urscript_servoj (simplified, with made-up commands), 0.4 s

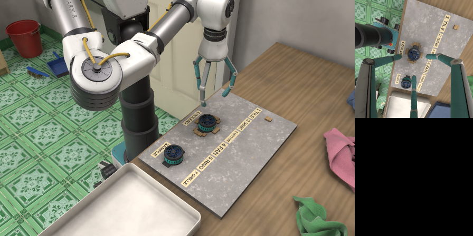R joints 63 21 -88 130 65 -100 113, 343 54 157, 0 0 -100, 99 -10 0, 79, tips 0 -46 200, 40 23 199, -40 23 199. Torso joints 478. Base. Camera 853 -524 782, -55 48 -69, 66 75 -1
servoj([1.0997, 0.3606, -1.5375, 2.2745, 1.1411, -1.7516, 1.9713])
rq_move(139)
set_thumb([0.000, -0.046, 0.200])
set_index([0.040, 0.023, 0.199])
set_middle([-0.040, 0.023, 0.199])
set_torso([0.478])
set_base([0.000, 0.000, 0.0000])

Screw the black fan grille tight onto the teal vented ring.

halt
